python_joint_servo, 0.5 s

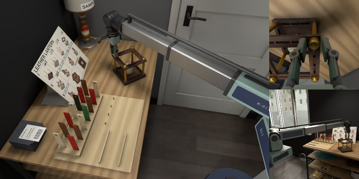R joints 30 92 266 266 0 -92 -74, 905 -503 158, 0 0 -100, 69 -72 0, 31. Torso joints 626. Base. Camera 604 458 917, 12 -66 -74, -98 -19 1
arm.servo_j([0.532, 1.600, 0.266, 0.266, 0.002, -1.601, -1.299])
arm.gripper.move(0.031)
torso.move(0.626)
base.move(0.000, 0.000, 0.000)

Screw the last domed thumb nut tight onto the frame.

arm.servo_j([0.532, 1.600, 0.267, 0.267, 0.001, -1.603, -2.109])
